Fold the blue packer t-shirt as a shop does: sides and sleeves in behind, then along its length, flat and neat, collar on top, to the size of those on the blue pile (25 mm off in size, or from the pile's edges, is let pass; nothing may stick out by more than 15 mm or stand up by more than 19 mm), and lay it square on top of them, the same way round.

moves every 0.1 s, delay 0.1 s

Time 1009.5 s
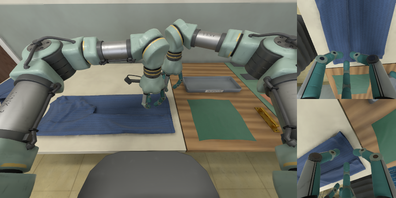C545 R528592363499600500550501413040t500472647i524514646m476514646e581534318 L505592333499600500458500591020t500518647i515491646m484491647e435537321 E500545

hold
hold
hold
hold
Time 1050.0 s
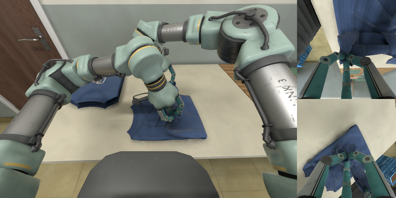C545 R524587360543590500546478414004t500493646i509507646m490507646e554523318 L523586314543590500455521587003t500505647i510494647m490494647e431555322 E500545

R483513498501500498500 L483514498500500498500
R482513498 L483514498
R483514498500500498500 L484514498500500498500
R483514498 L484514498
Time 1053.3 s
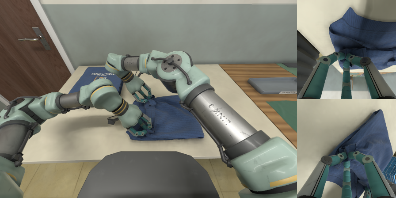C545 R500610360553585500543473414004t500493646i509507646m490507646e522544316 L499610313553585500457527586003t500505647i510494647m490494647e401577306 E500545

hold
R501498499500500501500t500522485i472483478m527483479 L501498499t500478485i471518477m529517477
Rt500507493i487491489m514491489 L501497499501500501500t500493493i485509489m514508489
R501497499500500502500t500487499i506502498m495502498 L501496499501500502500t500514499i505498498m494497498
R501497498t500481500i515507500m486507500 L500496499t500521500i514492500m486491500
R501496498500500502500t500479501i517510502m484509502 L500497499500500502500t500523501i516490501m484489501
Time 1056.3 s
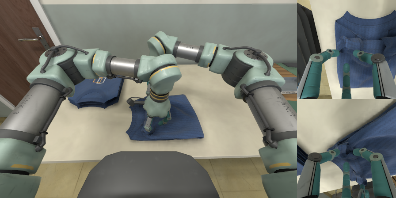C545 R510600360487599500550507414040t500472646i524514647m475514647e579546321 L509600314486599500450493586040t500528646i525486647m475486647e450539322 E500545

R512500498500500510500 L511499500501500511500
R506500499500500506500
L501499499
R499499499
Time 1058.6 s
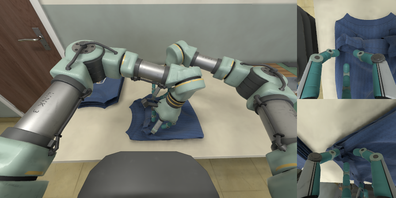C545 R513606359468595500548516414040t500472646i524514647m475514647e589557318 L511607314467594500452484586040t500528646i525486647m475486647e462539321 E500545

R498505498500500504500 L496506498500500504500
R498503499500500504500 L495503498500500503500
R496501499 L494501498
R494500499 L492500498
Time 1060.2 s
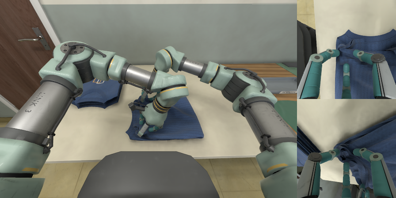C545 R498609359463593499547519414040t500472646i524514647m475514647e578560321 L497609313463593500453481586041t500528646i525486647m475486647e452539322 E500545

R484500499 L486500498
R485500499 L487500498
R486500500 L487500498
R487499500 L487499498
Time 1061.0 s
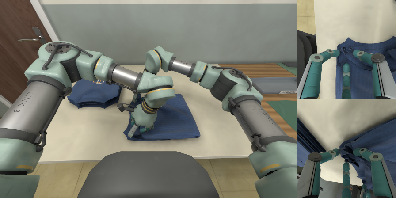C545 R487609360463593499547519414040t500472646i524514647m475514647e568560323 L488610312463593500453481586041t500528646i525486647m475486647e442539322 E500545

R488500499i499499500 L488500498
R489500499 L489500498
R490500499 L491500498
R493500500 L493500499
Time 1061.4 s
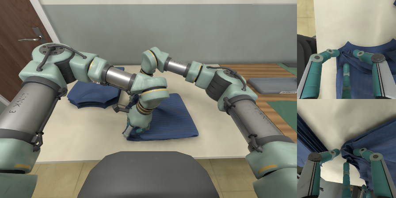C545 R484610360463593499547519414040t500472646i524514647m476514647e565560323 L484610312463593500453481586041t500528646i525486647m475486647e439540322 E500545

L496499499
R499499499 L498499499
hold
hold
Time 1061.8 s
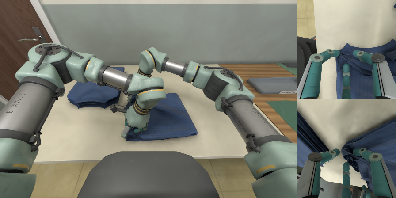C545 R482610360463593500547519414040t500472646i524514647m475514647e564561323 L482611312463593499453481586041t500528646i525486647m475486647e437540321 E500545

hold
hold
hold
R501498499
hold
Ri500499499
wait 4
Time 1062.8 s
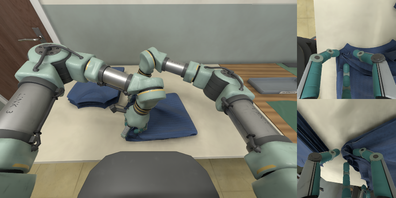C545 R482610360463593500547519414040t500472646i525515647m475514647e564560323 L482611312462593499453481586041t500528646i525486647m475486647e437540321 E500545

Ri500500501
hold
hold
hold
Ri500501500
hold
hold
hold
hold
Ri500499500
hold
hold
hold
hold
Ri499500499
hold
hold
hold
hold
hold
hold
Ri500500501
hold
hold
Ri499499500
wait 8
Ri500499499
hold
hold
hold
hold
hold
hold
Ri500501500
hold
hold
hold
Ri499500501
hold
Ri499499501
hold
R500497499i500499500 L500497499
R500494499500500499500 L501493499500500499500
R500488499500500498500i500499499 L502488499500500497500
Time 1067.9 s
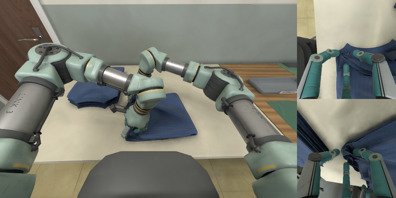C545 R482610360463593500547519414040t500472646i524514647m476514647e564560323 L482611312462593499453481586041t500528646i525486647m475486647e437540321 E500545

R500483498 L503482499500500495500
R502478498500500497500i500500499 L502478499500500493500
R504475498500500496500 L501475499500501492500
R505473499500500496500 L500475499500501491500
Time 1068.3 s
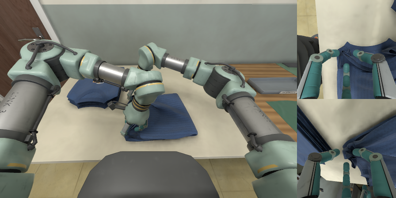C545 R482605360465594499548517414039t500472646i524513646m476514647e563556323 L483605312467595499452484586041t500528646i525486647m475486647e434537321 E500545

R506475499500500496500 L498476499500500490500
R509477499 L495478499500500489500
R511478500500500498500 L491480500500500489500
R515480501500501498500 L488481501500500489500
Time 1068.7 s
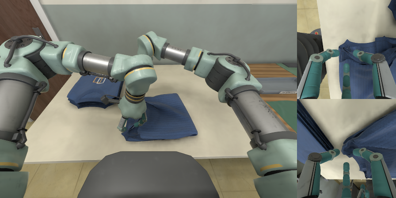C545 R485597360469595500548515414040t500472646i524514646m475514647e562549324 L483597312479598500451490587041t500528646i525486647m475486647e426535318 E500545

R518480502 L484481501500500489500
R521482502500500498500 L481482501500500488500
R524482503 L477484501500500488500
R527483503500500498500 L474486501500500488500
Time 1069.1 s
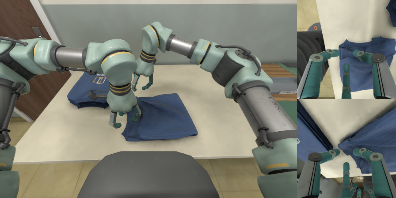C545 R492589361471596500548514414040t500472646i524514646m475514647e567542322 L477590313495600500450498587041t500528646i525486647m475486647e408535312 E500545

R530484504e516492497 L471487502500500489500
R531486504500500498500e517496496 L470489502500500489500
R530489504e515496497 L470491502500500490500
R526491504 L473493502500500492500
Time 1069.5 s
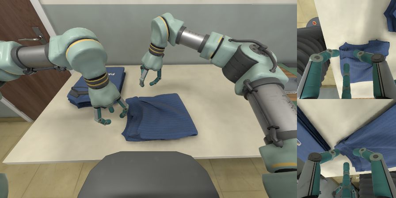C545 R501585363473596500548513414040t500472646i524514646m476514647e572540322 L469586313508600500450504587041t500528646i525486647m475486647e396537304 E500545

R522494503500500499500 L479495501500500494500
R515496501 L486497501500500496500
R509497500
hold
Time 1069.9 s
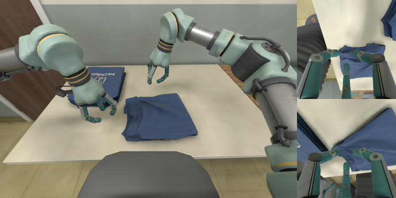C545 R509583365474597500549513414040t500472646i524514646m476514647e577538320 L460585314517599500451508587041t500528646i525486647m475486647e385540296 E500545

hold
hold
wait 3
L502498499
hold
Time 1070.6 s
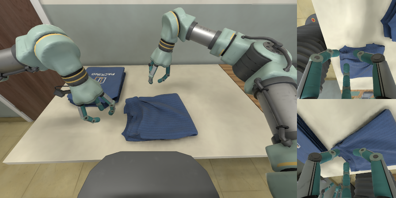C545 R509582365474597500549513414040t500472646i524514646m476514647e578538320 L460585314517599500451509587041t500528646i525486647m475486647e384541295 E500545

hold
hold
R501500498t500496500i504502500m497502500 L502500501500499500500
R502501498501499499500t500492500i507504500m493504500 L503501503
R503502497501499498500 L505502507500498500500
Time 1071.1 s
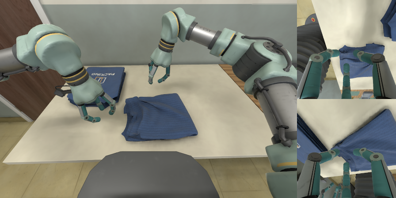C545 R509582365474597500549513414043t500470646i526515646m474514647e578538320 L460585315517599500450509586041t500528646i525486647m475486647e384541296 E500545

R503503497500499497500 L507503509500498500500
R504504496500499496500 L509504513500497500500
R504505496500498496500 L510506515500497500500
R504506495501498495500 L511507518501497500500
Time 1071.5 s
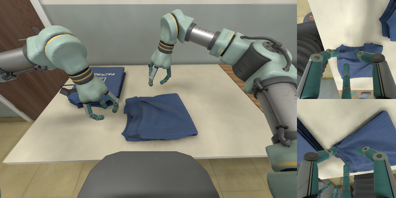C545 R510584364478598500550511414055t500464646i531518646m469518647e577538320 L462587319517599500448509585041t500528646i525486647m475486647e386541298 E500545

R504507495501498495500 L512508519501497500500
R504508495500498495500 L513508521501496500500
R505509496500498495500 L513508521500496500500
R504510496500498495500 L513509521500496500500
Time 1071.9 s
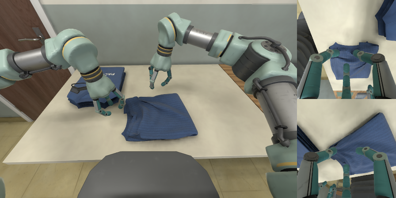C545 R512587363484599500553508416056t500464646i531518646m469518647e577538320 L466590326517598501445509583041t500528646i525486647m475486647e391543302 E500545

R504510496501498494500 L512509521500496500500
R504510496501498494500 L512510521501496500500
R504510496501498494500 L512510521501496500500
R504511496500497495500 L513510521501496500500
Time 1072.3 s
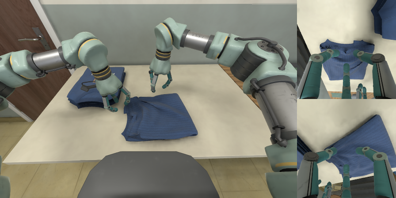C545 R513591362491600500556505417056t500464646i531518646m469518647e576538320 L471594334517598502440509580041t500528646i525486647m475486647e396545306 E500545

R503511497500497495500 L513510522500496500500
R503512497500498495500 L514510523
R502512497501498495500 L514510525
R502513497 L515511527
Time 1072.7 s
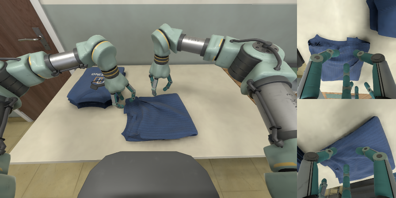C545 R514596361497600500559502419056t500464646i531518646m469518647e574538321 L475598343517598502437509577041t500528646i525486647m475486647e402547310 E500545

R503513498500499498500 L516511528
R503514498 L514513525
R503515498 L512513520
R502515497 L507516512
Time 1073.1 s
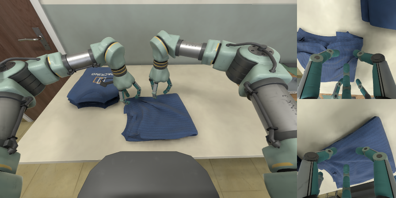C545 R515602360500600500560500420056t500464646i531518646m469518647e574541321 L481603353517599502437509577041t500528646i525486647m475486647e411550315 E500545

R502514498 L503517505
R502512498 L500519500
R501511498 L499518499
R501508499 L499515499
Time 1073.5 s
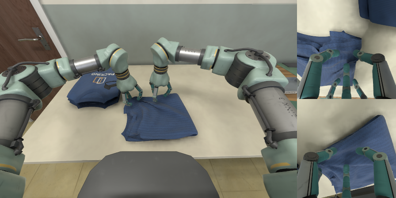C545 R516606360500600500560500420056t500464646i531518646m469518647e575544321 L481609355517598502437509577041t500528646i525486647m475486647e412553315 E500545

R501506499 L499511499
hold
hold
L500499499
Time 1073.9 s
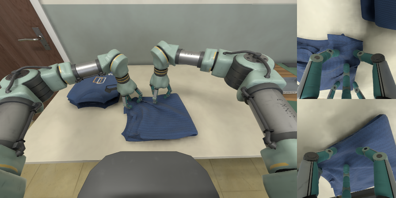C545 R516609360500600500559500420056t500464646i531518646m469518647e575546321 L481613355517598503437509577041t500528646i525486647m475486647e412556315 E500545

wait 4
L501500499
L501502499
L501503499
L501504499
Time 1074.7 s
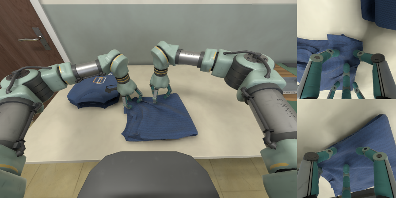C545 R516609360500600500559500420056t500464646i531518646m469518647e575546322 L481614355517598503437509577041t500528646i525486647m475486647e412556315 E500545

L501503499
L501503499
L501503499
L501503499
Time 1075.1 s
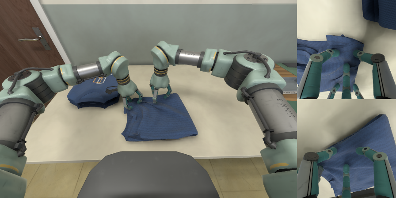C545 R516609360500600500560500420056t500464646i531518646m469518647e575546322 L481615355517598503437509577040t500528646i525486647m475486647e412557315 E500545

L501503499
L501503499
hold
L501502498
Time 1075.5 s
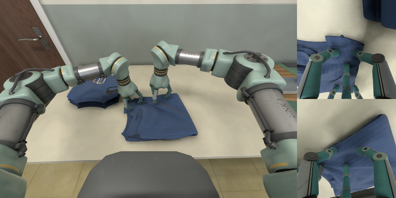C545 R516609360500600500560500420056t500464646i531518646m469518647e575546322 L481616355517598503437509577040t500528646i524486646m475486647e412558316 E500545

Lt500501501i500501500
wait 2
L501502499
R500500499 Lt500501501
R501502498 Li499500501
R501505497
R502507495
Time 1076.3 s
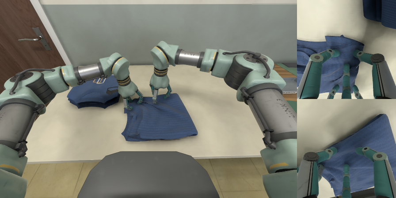C545 R516609360500600500560500420056t500464646i531518646m469518647e575546322 L482616355517598503437508577040t500527647i524486646m475486647e412558316 E500545

R502508495 L501503498
R502509494
R501509495 L501502498t500502501
R501508495
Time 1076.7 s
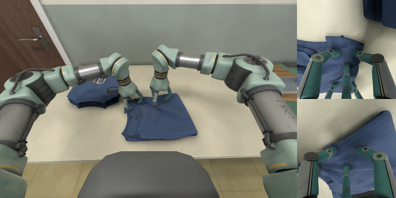C545 R516612359500600500560500420056t500464646i531518646m469518647e576548322 L482616355517599503437508577039t500527647i524486647m475486647e412558316 E500545

R501506497 Li500499500
Lt500502500
Rm500501500
hold
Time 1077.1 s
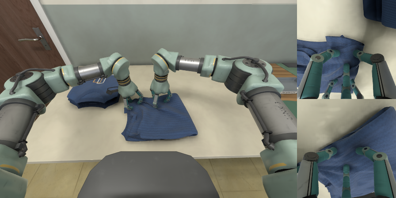C545 R516615358500600500560500420055t500464646i531518646m469517646e577550322 L482616355517599503437508577040t500528646i524486647m475486647e412558316 E500545

Li501499500
hold
hold
Li501499500
R501500498 Lt500502501
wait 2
R501499500m499502500
R503499500 L500503498
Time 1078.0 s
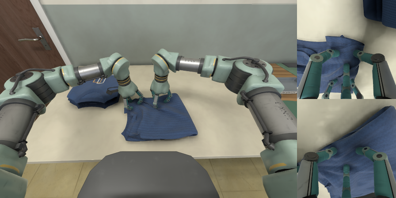C545 R517615358500600500560500420055t500464646i531518646m469518646e577550322 L482616355517599503437508577040t500528646i524486646m475486647e412558316 E500545

R505500500
R508500500m500501501 L500502499
R510500500
R511500501
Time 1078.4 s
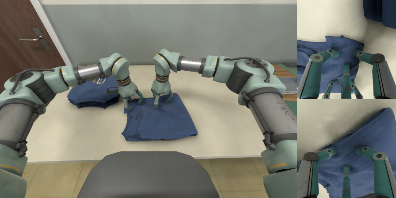C545 R518615358500600500559500420056t500464646i531518646m468519647e578550321 L482616355517598503437508577040t500528646i524486646m475486647e412558316 E500545

R512499501500501500500 L501503498
R512500501m501500500 Li501500501
R512500501
R511500501 L500502498
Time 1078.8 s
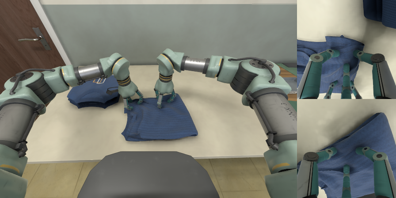C545 R522615359500600500559500419057t500464646i531518646m468519647e581550321 L482616355517598503437508577040t500528646i524486646m475486647e412558316 E500545

R511499501
R512499501m502500499
R512500501m502500499
R512500501m502500499
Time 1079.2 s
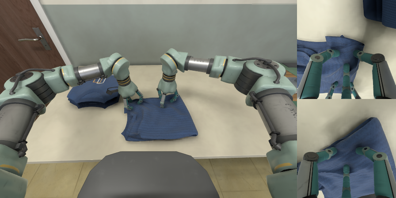C545 R526615359500600500559500419056t500464646i531518646m468518647e584550320 L482616355517598503437508577040t500528646i524486646m475486647e412558316 E500545

R511500501t500500501 Lt500502502i502499501
R511499501
R510499501
R510500501i501501501
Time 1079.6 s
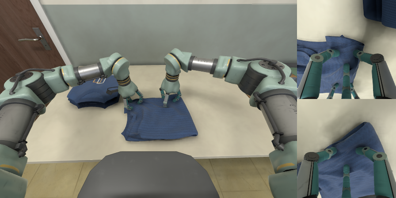C545 R530615360500600500559500419056t500463647i531517646m469518646e587550319 L482616355517598503437508577040t500528647i524486647m475486647e412558316 E500545

R508500500
R506500500m501501501 Lt500503500
Rt500501499
hold
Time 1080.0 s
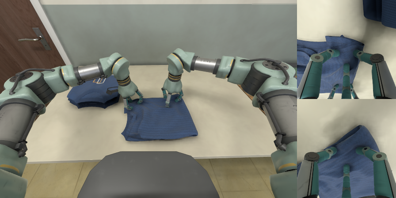C545 R532616360500600500559500419056t500463647i531518647m469518646e589550318 L481616355517598503437508577040t500528647i524486647m475486647e412558316 E500545

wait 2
L499499498
L499496498
Ri501500500m500500499 L497491499
L496488499i501499500
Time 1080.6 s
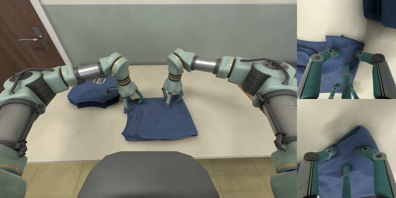C545 R533616360500600500559500419055t500464647i531518647m469518647e589550318 L481616355517599503437508577041t500529647i525486647m475486647e412558316 E500545

L494488498503499499500
L494490497506499499500t500499500i499500500
Rm499500501 L492493496509499499500t500498500
Ri502501500 L491494495511500499500i499501500
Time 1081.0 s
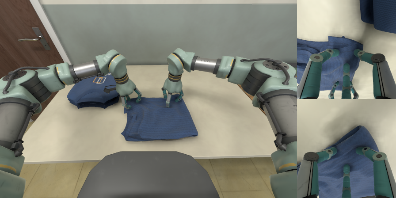C545 R533616360500600500559500419055t500464646i531518647m469518646e589550318 L480613355518598506437507577042t500530647i525485647m475486647e409556314 E500545

L491496494511499498500t500499499
L491496493512499498500
L492497493511499498500
L492497494512500499500
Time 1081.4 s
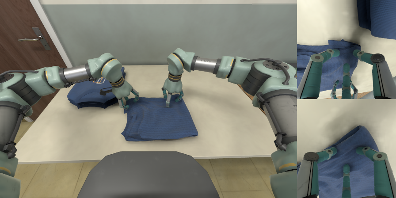C545 R533616360500600500559500419056t500464646i532518647m469518647e589550318 L476611354519596519436498577041t500528647i525486647m475486647e402557311 E500545

L494498495511499499500
L496499495511499498500
L498503496508499499500
Ri500500499 L499506498
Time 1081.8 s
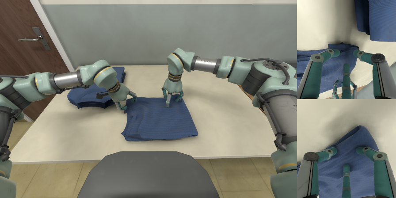C545 R533616360500600500559500419056t500464646i532518647m469518647e589550318 L474611352521592533435488575041t500528646i525486647m475486647e397559307 E500545

L500508499
L500508499
Ri500500501 L500505499
Rm500500499 L500502499
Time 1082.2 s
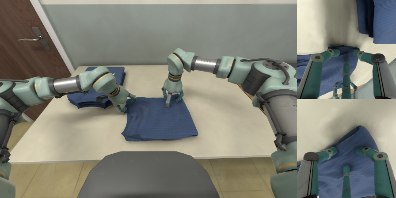C545 R533616360500600500559500419056t500464646i531518646m469518647e589550318 L474613352521591536435485574041t500528646i525486647m475486647e396561306 E500545

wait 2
Rm499500500
hold
L501499499
L501500500
L501501500
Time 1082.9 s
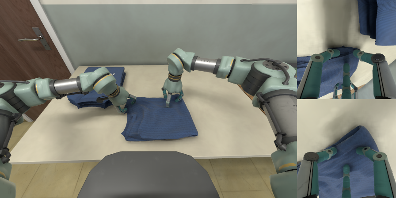C545 R533616360500600500559500419056t500464646i531518647m469518646e589550318 L474614352521591536435485574041t500528646i525486647m475486647e396561306 E500545

Rm500500501 L501502500
L501502500
L501502500
L501502500
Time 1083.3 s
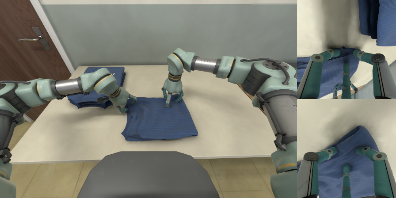C545 R533616360500600500559500419056t500464646i531518647m469518647e589550318 L474615353521591536435485574040t500528646i524486647m475486647e396562306 E500545

Li501499500
hold
Rt500500501
hold
Li503498501
hold
Rm499501500
Rt500500499 Li504498501
hold
R501499499 L501501499i504498502
R502500499 Li504498502
R503500500
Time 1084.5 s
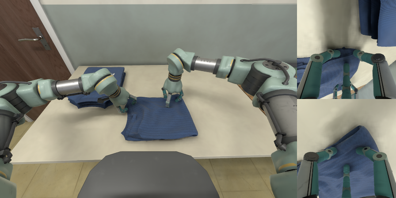C545 R533616360500600500559500419056t500464647i531518647m468518647e589550318 L474616353521591536435485574039t500528646i523487646m475486647e396562307 E500545

R505500500 Li505497502
R506500501i501500500 L500501500
R508500501
R508499501m501500500
